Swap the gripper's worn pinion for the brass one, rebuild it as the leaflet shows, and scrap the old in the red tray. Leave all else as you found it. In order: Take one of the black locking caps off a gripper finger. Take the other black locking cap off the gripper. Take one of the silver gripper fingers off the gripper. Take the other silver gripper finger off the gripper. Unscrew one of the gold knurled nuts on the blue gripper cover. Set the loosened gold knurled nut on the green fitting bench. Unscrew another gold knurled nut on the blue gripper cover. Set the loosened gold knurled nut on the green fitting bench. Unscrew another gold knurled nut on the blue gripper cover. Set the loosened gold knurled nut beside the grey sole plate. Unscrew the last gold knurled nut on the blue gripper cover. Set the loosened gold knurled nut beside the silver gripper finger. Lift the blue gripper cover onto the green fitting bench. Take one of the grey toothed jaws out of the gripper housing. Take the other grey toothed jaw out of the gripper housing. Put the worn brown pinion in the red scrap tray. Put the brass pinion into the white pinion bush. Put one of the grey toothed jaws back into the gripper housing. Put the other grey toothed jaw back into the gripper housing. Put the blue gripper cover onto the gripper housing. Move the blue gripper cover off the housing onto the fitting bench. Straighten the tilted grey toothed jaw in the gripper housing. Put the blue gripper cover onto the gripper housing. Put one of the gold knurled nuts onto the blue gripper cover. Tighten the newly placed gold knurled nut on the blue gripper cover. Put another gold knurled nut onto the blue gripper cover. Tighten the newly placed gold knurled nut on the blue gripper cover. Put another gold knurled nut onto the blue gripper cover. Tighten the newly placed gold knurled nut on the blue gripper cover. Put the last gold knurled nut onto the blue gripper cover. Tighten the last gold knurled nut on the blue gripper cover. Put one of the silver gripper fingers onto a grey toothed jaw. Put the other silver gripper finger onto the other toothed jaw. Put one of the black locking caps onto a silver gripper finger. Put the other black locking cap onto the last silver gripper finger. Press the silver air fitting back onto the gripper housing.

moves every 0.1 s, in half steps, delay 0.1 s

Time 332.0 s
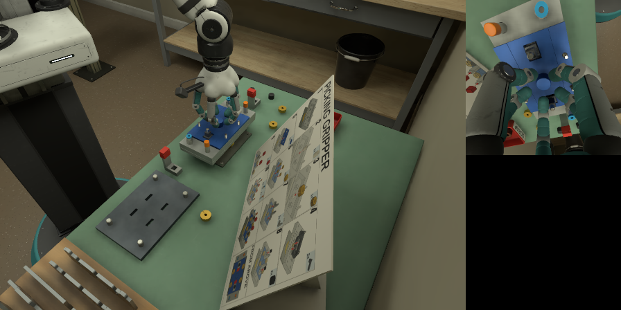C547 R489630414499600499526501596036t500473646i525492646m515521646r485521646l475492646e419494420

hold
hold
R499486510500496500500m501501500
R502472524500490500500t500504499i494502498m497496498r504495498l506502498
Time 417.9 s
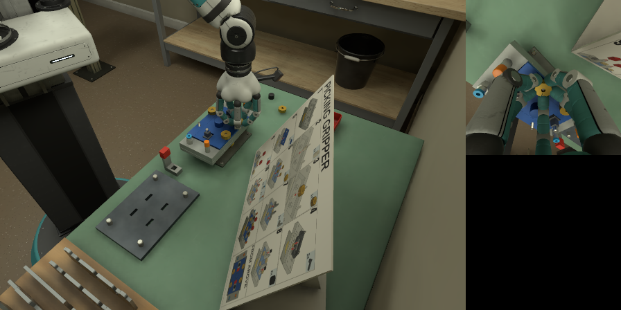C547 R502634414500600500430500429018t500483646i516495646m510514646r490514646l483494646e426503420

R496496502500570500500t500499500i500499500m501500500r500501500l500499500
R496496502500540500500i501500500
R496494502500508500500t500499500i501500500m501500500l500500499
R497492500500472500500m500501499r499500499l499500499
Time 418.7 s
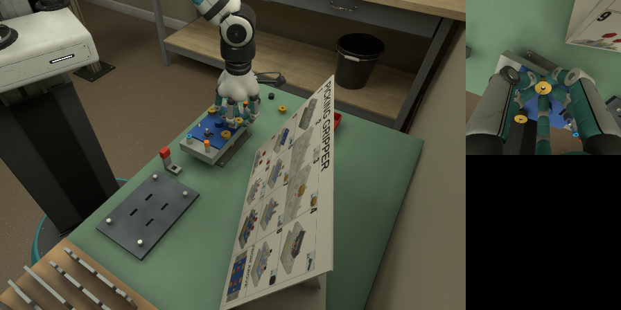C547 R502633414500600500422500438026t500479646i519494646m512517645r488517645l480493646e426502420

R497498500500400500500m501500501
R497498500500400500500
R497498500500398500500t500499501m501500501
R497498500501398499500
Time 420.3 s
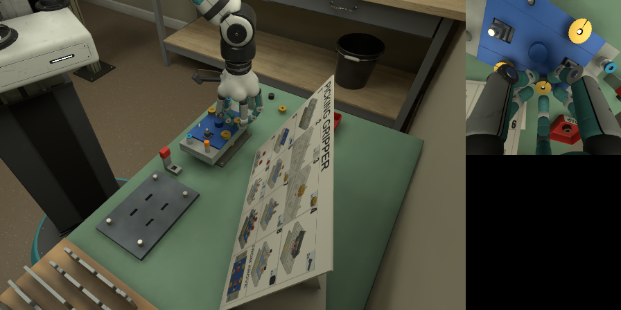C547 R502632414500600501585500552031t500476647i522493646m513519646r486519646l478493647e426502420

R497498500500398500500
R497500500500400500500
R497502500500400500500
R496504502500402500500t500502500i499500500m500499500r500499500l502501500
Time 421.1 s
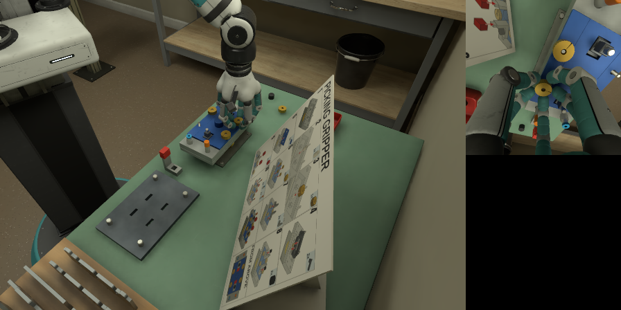C547 R502634414500600500450500587025t500480647i520493646m512517647r488517646l481494647e426503420

Rt500500499i496502500m497495500r501500500l501500499
Rt500502499i499500499m499498499r501499499l503501498
R496498502501504499500t500508496i491502495m494491494r506492495l512504494
R499498501501528499500t500513494i486505491m491487490r510486491l519506490
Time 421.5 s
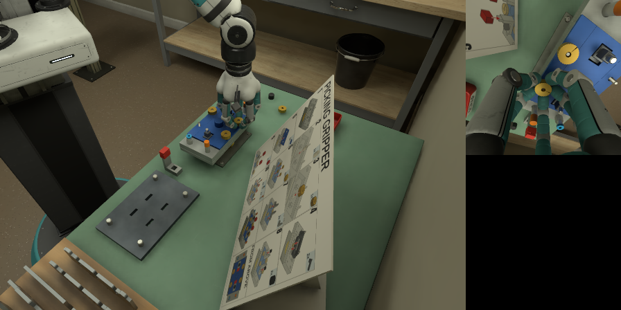C547 R502634414499600500446500584022t500481647i517494647m511515648r488516647l482494647e426503420

R497498500500556500500t500513493i485505491m490487490r510486491
R497496500500578500500
R497496500500594500500t500514493i484506491m487486489r510485490l520505489
R497496500500600500500t500515492i482507489m486484488r511483488l522505487
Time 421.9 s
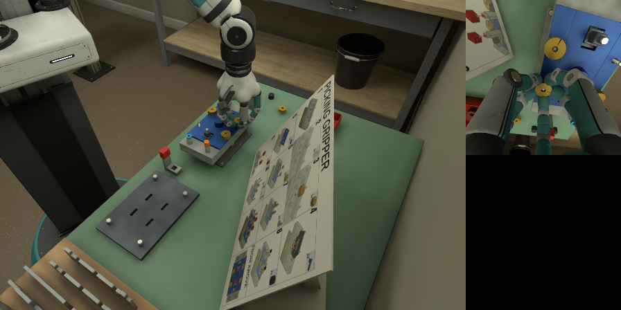C547 R502634414500600500481500598019t500483647i516494646m511514646r490515646l483495647e426503420

R497496500500600500500t500516491i480508488m485483486r512481487l524505485
R499496501500600500500
R499496501500600500500m484483486
R499496501500600500500i480507487
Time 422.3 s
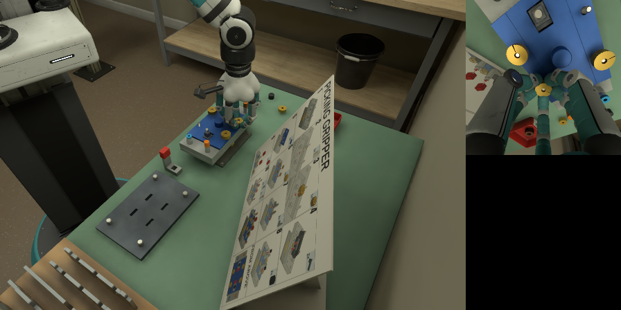C547 R502634414500600500555500584019t500483647i516495646m511514646r489514646l484495647e426503420

R497496500500600500500
R497496500500600500500
R497496500500600500500
R497496500500600500500
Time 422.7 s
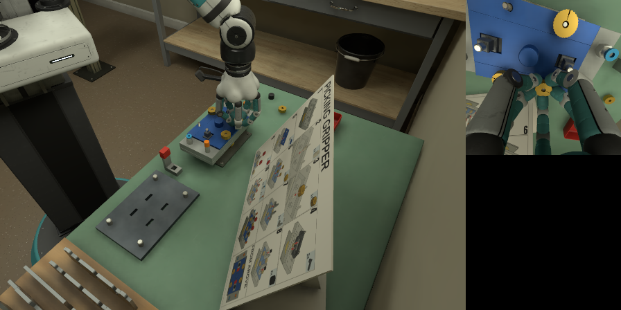C547 R502634414500600500595500531019t500483647i516495646m510514646r489514646l484495647e426503420

R497496500500600500500i480506487r514483487
R497496500500600500500
R497496500500600500500
R497496500500600500500
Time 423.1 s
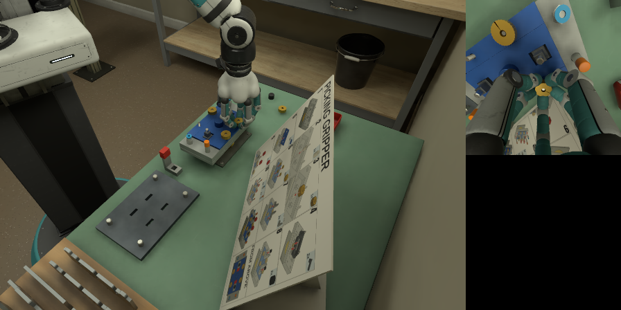C547 R502634414500600500585500447019t500483647i516495646m510514646r489514646l484494647e426503420

R497496500499600499500
R497496500499600499500
R497496500500598500500
R497498500501600499500
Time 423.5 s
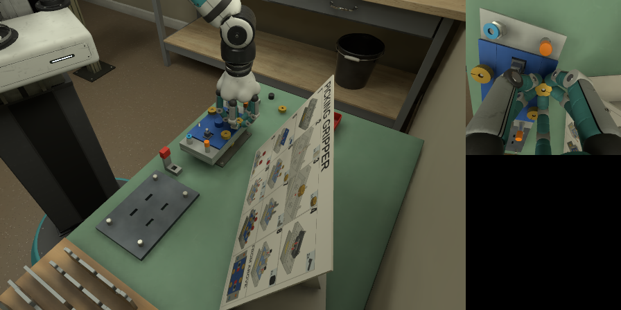C547 R502634414500600500524500403019t500483647i516495646m510514646r489514646l484495647e426503420

R496498499500600500500
R496496499500600500500
R497496500500600500500
R497498500500600500500
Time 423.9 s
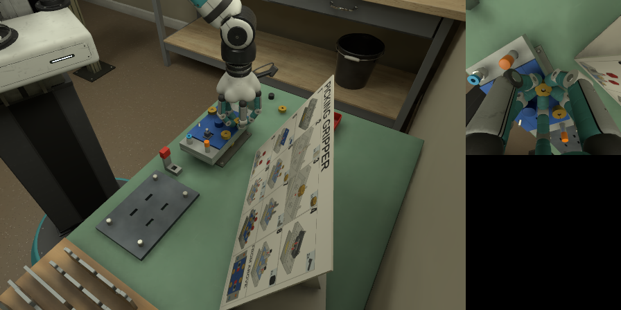C547 R502634414500600500450500413019t500483647i516495646m510514646r489514646l484495647e426503420

R496498499499598499500
R497496500499588499500
R497496500500572500500t500515492i483507489m485486488r511484489l522504487
R497496500500544500500t500514492m484487488r509484489l522502487
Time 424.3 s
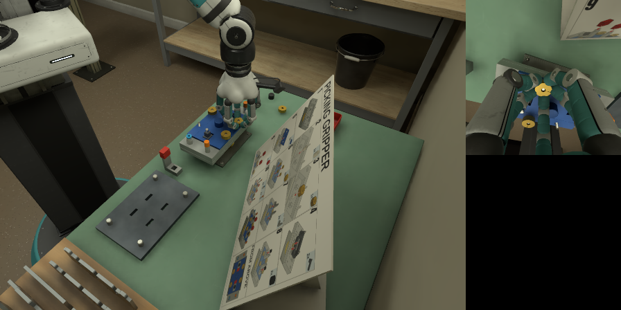C547 R502634414500600500408500462018t500483647i516493646m511513646r490515646l483496647e426503420

R497496500500518500500i484509489m482487488r509482489l523501487
Rt500516491i482511488m481486486r509480487l525500485
Rm480486486l526500485
Rt500514492i484509490m484487488r508483489l522500487
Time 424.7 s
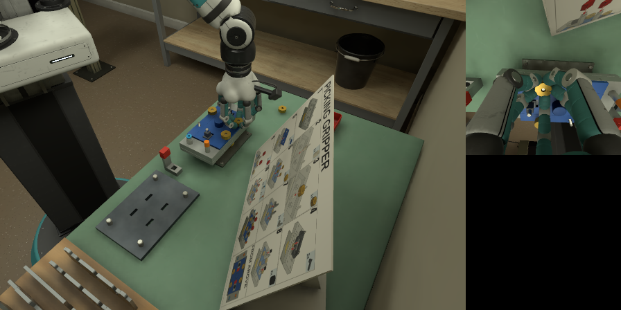C547 R502634414500600500401500489019t500483647i515492646m512513646r492515646l483497647e426503420

Rt500506497i493504496m493494496r504493496l510500496
Rt500499500i500499500m501500500r501500500l500501500
Rr500501500l499500500
Rt500499500i501500500m500501500
Rm500501499r499500499l500499499
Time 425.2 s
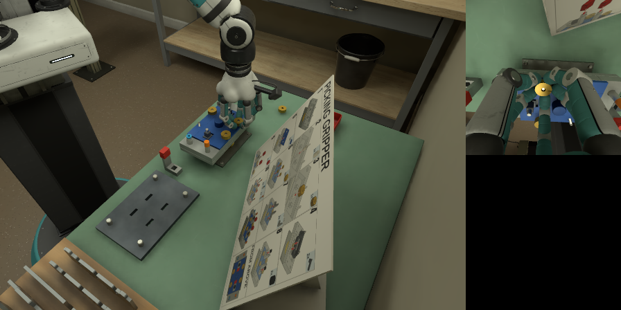C547 R502634414500600500401500489023t500481647i517491646m514514647r490517647l481497648e426503420

Rt500498499i502500499m501502499r499501499l499499499
Rt500495499i505499499m502504499r497503499l495497499
Ri506500500m501504500r496503500l495496499
Rt500497500i504501501m500503501l497497500
Rr498500501l500498500
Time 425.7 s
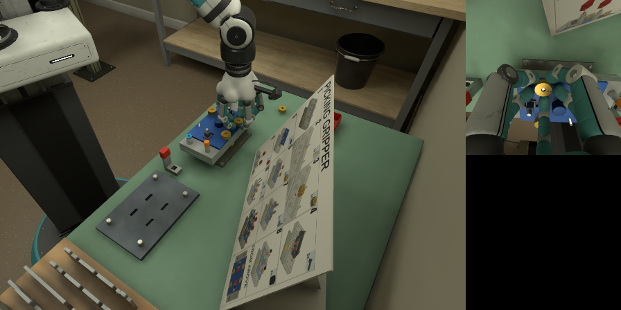C547 R502634414500600500401500489030t500477646i521491646m515518646r487520646l477494646e426503420

hold
hold
R496486502
R497472503500494500500t500499500i501500500m500501500r499500500l499500500
R507464510500470500500
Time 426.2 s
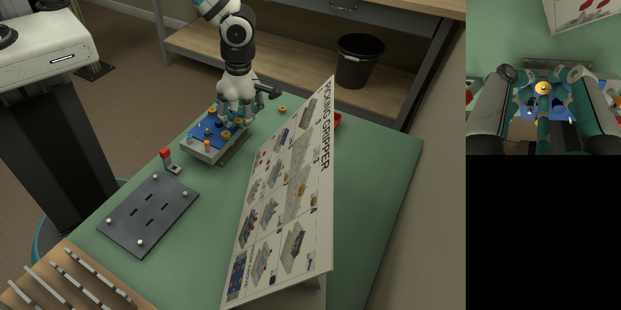C547 R502632414500600500401500488031t500476646i522492646m514519647r486519647l477493646e426502420

R519462521500444500500
R528466529500424500500
R532472533500410500500
R532482533500404500500
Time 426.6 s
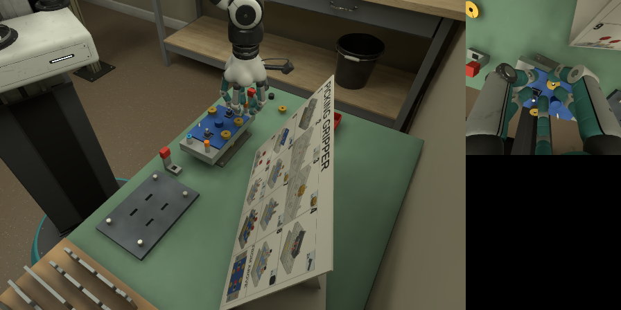C547 R507625419500600500417500444033t500475646i523492646m515519647r485519647l477493646e425501422

R531488534500404500500
R531494534500404500500
R534498534501404499500
R532500533501404499500
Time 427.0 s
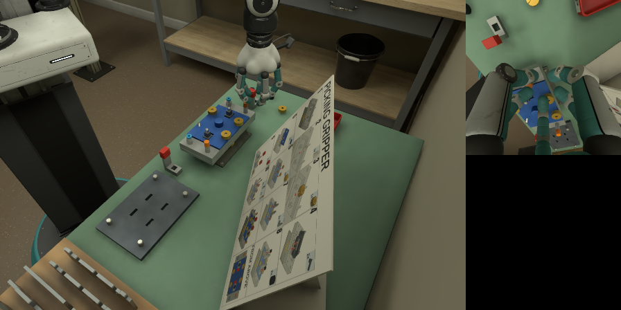C547 R515623427499600500477500403033t500475646i523492646m515519647r485519647l477493646e428505426

R532502533501404499500
R532506536501404499500
R534514534499404499500
R532520533499402499500
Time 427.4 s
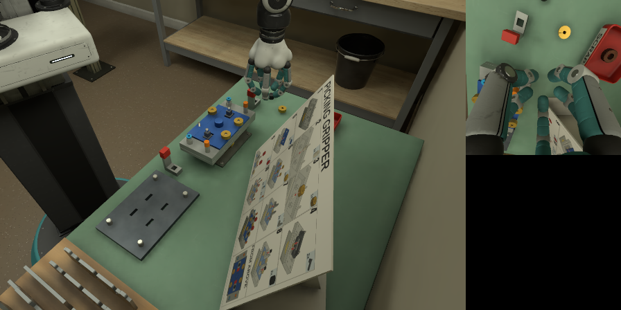C547 R523624434500600500549500413033t500475646i523492646m515519647r485519647l477493646e432512429

R531524534501402499500
R531526534501404499500
R532526533500408500500
R528522529500420500500
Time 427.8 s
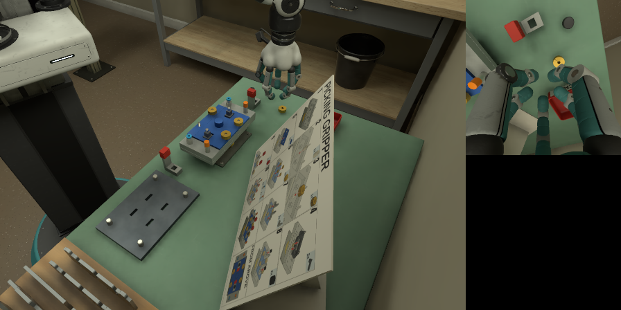C547 R530630441500600500592500461033t500475646i523492646m515519647r485519647l476493646e437523433

R522518523501434499500
R512512517501452499500
R506508511500470500500
R503502506499486499500
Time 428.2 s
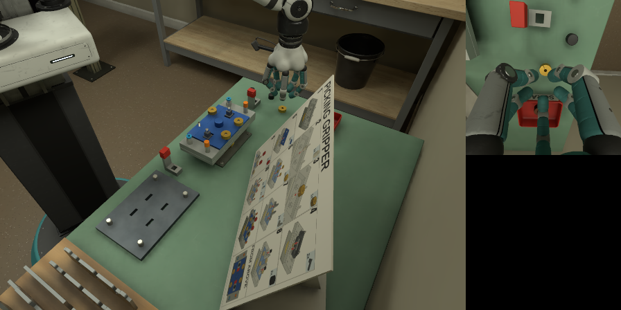C547 R536634447499600500599501514033t500475646i523492646m515519647r485519647l476493646e441534435

hold
R496496502501500499500
hold
R496496499
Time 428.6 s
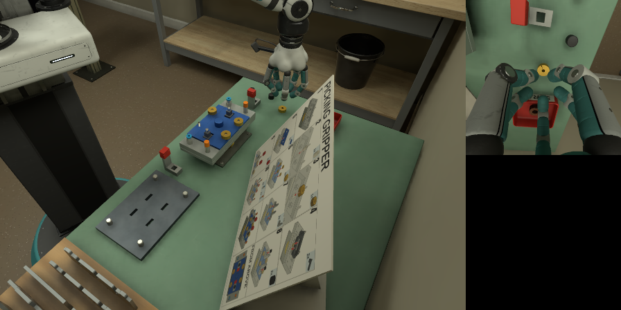C547 R536635447500600500598500518033t500475646i523492646m515519647r485519647l476493646e441535436

hold
R497500500
R497510500
R497524500
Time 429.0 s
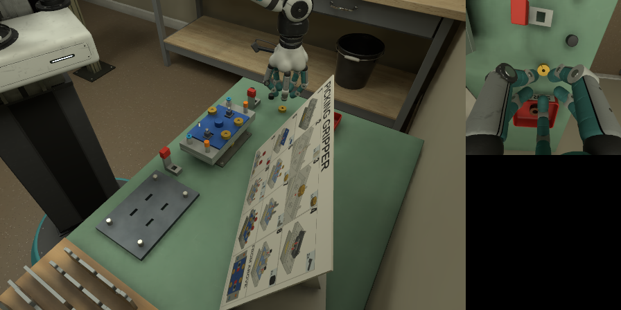C547 R536635447500600500598500518033t500475646i523492646m515519647r485519647l476493646e441535435

R497540500
R496552502
R496546502
R496534502
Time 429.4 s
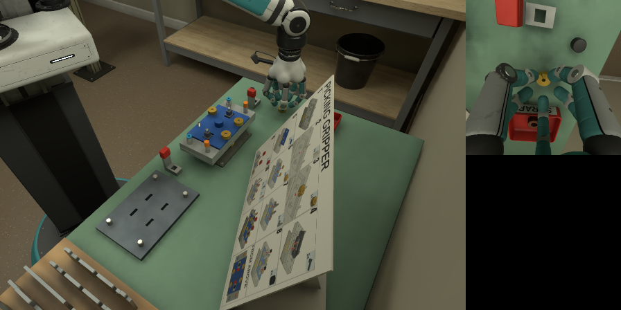C547 R536644447500600500598500518033t500475646i523492646m515519647r485519647l476493646e442541436

R496522499
R496512499t500501500i499501500m498498500r501499500l501500500
R497506500t500504500i496502500m496495500r503496500l504501500
hold
